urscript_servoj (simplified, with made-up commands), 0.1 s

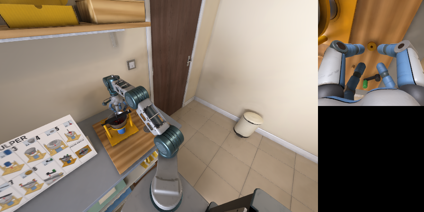R joints 49 -51 48 52 0 80 33, 676 -104 102, 0 0 -100, 86 -51 0, 46, tips 0 -32 158, 32 0 158, 0 33 157, -32 0 157. Torso joints 580. Base. Camera 1 104 701, 54 -52 -66, -70 -72 0
servoj([0.8554, -0.8977, 0.8431, 0.9072, 0.0017, 1.3947, 0.5797])
rq_move(182)
set_thumb([0.000, -0.032, 0.158])
set_index([0.032, 0.000, 0.158])
set_middle([0.000, 0.033, 0.157])
set_ring([-0.032, 0.000, 0.157])
set_torso([0.580])
set_base([0.000, 0.000, 0.0000])

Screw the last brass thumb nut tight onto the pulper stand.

servoj([0.8565, -0.8956, 0.8426, 0.9069, -0.0089, 1.3930, 0.5788])
set_thumb([0.000, -0.033, 0.158])
set_index([0.033, 0.000, 0.158])
set_middle([0.000, 0.032, 0.157])
